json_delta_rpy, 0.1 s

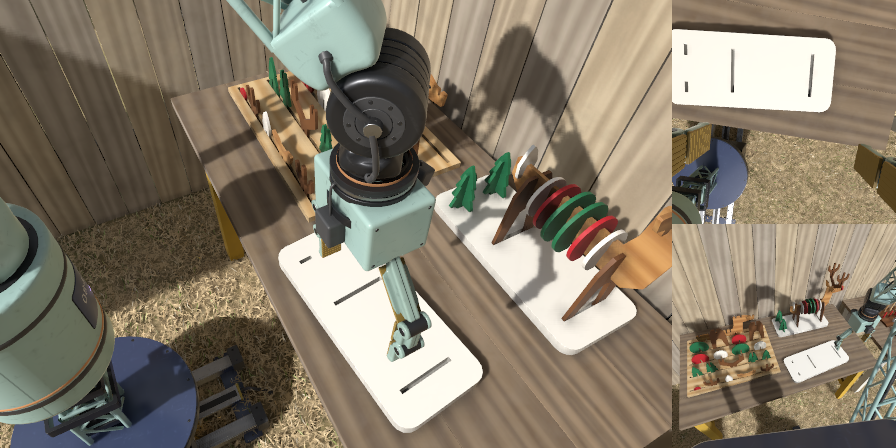R 542 -398 289, 0 0 -100, 2 -100 0, 176. Base. Camera 336 -698 875, 31 57 -76, 89 -46 1

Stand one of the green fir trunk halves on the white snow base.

{"arm": {"position": {"x": 8.4, "y": 19.6, "z": 3.3}, "rotation": {"roll": 0.0, "pitch": 0.1, "yaw": 2.8}, "grip": 0.81}}
